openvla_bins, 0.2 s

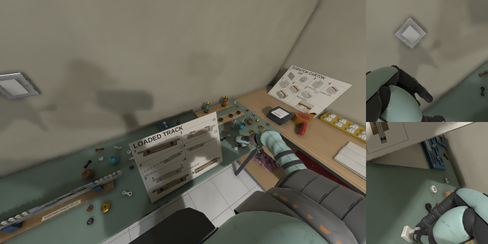R 322 142 726, 7 58 81, -81 -44 38, 0, tips 13 33 105, 15 43 106, 6 37 57. L -450 56 234, -4 71 70, 60 58 -55, 14, tips 13 -21 104, 13 -58 105, 6 -37 62. Base. Head -30 41. Camera 647, 4 -71 -70

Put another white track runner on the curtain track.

127 105 104 125 125 129 0 128 128 128 128 128 128 128 128 127 128 128 128 128 128 128 43 128 128 128 128 128 128 128 128 128 128 128 128 128 128
